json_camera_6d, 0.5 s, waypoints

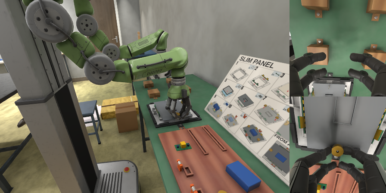R 158 86 678, 10 94 34, 94 -20 29, 21, tips 18 -19 146, 18 18 147, -18 9 143, -18 -10 144. L 116 -124 982, 8 90 42, 98 -15 15, 45, tips 19 30 130, 18 -30 130, -18 -30 130, -18 30 130. Base. Camera 411, -8 -90 -42
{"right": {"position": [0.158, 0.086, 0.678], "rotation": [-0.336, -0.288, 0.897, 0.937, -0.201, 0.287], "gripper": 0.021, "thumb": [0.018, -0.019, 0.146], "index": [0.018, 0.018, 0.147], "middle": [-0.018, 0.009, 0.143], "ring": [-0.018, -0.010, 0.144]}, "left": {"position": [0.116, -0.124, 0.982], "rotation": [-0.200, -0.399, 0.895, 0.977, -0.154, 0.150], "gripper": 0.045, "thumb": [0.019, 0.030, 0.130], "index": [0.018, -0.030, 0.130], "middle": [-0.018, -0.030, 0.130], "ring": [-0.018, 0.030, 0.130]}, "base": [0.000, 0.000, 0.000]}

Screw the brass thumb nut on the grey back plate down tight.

{"right": {"position": [0.150, 0.087, 0.678], "rotation": [0.106, -0.342, 0.934, 0.993, -0.016, -0.119], "gripper": 0.007, "thumb": [0.019, -0.015, 0.145], "index": [0.017, 0.012, 0.145], "middle": [-0.018, 0.012, 0.145], "ring": [-0.018, -0.014, 0.145]}, "left": {"position": [0.116, -0.124, 0.981], "rotation": [-0.201, -0.400, 0.894, 0.977, -0.154, 0.150], "gripper": 0.045, "thumb": [0.019, 0.031, 0.130], "index": [0.018, -0.030, 0.130], "middle": [-0.018, -0.030, 0.130], "ring": [-0.018, 0.030, 0.130]}, "base": [0.000, 0.000, 0.000]}
